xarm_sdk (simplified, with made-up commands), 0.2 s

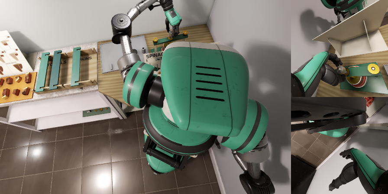R 37 -255 785, -67 -58 -46, 40 23 -89, 96, tips 15 -12 123, 21 106 124, 4 106 125, -13 107 122, -28 104 102. L 509 244 1059, 0 0 -100, 47 88 0, 32, tips 15 -23 124, 23 -70 125, 7 -71 126, -10 -42 57, -22 -41 52. Base. Camera -212 14 1778, 33 24 -91, 43 -90 -8
right.set_servo_cartesian([36.5, -255.0, 784.6, -117.2, 4.5, 128.7])
right.set_gripper_position(850)
right.move_thumb(15.0, -12.0, 123.1)
right.move_index(21.1, 105.7, 124.2)
right.move_middle(4.0, 106.3, 125.3)
right.move_ring(-12.5, 106.7, 121.6)
right.move_little(-28.1, 104.4, 102.2)
left.set_servo_cartesian([509.5, 244.2, 1058.5, -179.8, -0.1, 152.2])
left.set_gripper_position(286)
left.move_thumb(15.3, -23.3, 124.4)
left.move_index(23.3, -70.5, 125.1)
left.move_middle(6.7, -70.7, 125.6)
left.move_ring(-9.9, -42.3, 56.5)
left.move_little(-21.8, -41.0, 51.8)
base.move(0.0, 0.0, 0.0)

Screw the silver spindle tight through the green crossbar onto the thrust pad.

right.set_servo_cartesian([36.2, -254.8, 784.8, -117.2, 4.6, 128.7])
left.set_servo_cartesian([509.5, 244.8, 1059.3, -180.1, 0.3, 179.2])
left.set_gripper_position(350)
left.move_thumb(15.3, -19.9, 124.4)
left.move_index(23.3, -72.8, 125.0)
left.move_middle(6.7, -73.8, 125.6)
left.move_ring(-9.9, -40.9, 61.6)
left.move_little(-21.7, -40.0, 54.9)
base.move(0.0, 0.1, 0.0)
